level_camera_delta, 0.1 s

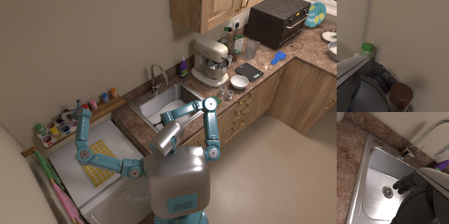R -111 1325 1046, 0 100 0, -20 0 98, 96, tips 15 -12 123, 21 106 124, 4 106 125. L -780 1219 1099, -41 54 74, 87 0 49, 52, tips 15 -13 124, 21 -80 125, 4 -80 125. Base. Camera 2399, -5 75 66, 100 6 0

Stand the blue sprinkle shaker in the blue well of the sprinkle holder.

R500500500 L512481484500500500500t500500500i500500500m500500500 B500500500
